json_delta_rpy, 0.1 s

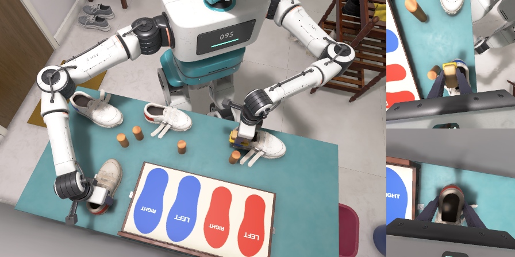R 427 -577 33, 0 0 -100, -56 -83 0, 69. L 404 -20 102, -1 0 -100, -81 58 1, 33. Base. Camera 659 -340 961, -37 18 -91, 37 93 3

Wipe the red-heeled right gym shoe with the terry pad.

{"right": {"grip": 0.46}, "left": {"position": {"x": 5.9, "y": 8.4, "z": 0.0}, "grip": 0.00}}
